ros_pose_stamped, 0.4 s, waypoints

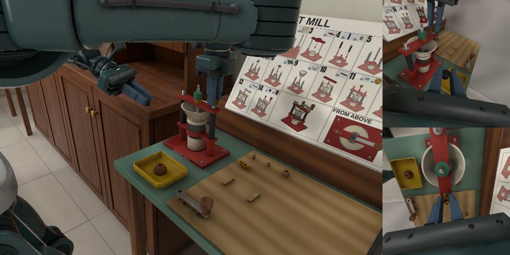R 502 -187 190, 0 -1 -100, 100 5 0, 15. L 386 -40 179, 28 -86 -42, -95 -32 1, 17. Base. Camera -46 -604 466, 66 59 -47, 68 -73 3
right_pose: {position: {x: 0.5015, y: -0.1869, z: 0.1896}, orientation: {x: 0.690, y: 0.724, z: -0.002, w: 0.004}}
right_gripper: {position: 0.0147}
left_pose: {position: {x: 0.3861, y: -0.0395, z: 0.1789}, orientation: {x: 0.686, y: -0.492, z: 0.434, w: 0.316}}
left_gripper: {position: 0.0169}
base: {forward: 0.0000, left: 0.0000, turn_left: 0.000}

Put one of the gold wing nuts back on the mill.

right_pose: {position: {x: 0.5015, y: -0.1870, z: 0.1831}, orientation: {x: 0.690, y: 0.724, z: -0.002, w: 0.004}}
right_gripper: {position: 0.0005}
left_pose: {position: {x: 0.3862, y: -0.0392, z: 0.1787}, orientation: {x: 0.686, y: -0.492, z: 0.434, w: 0.316}}
left_gripper: {position: 0.0003}
base: {forward: 0.0001, left: 0.0000, turn_left: 0.000}
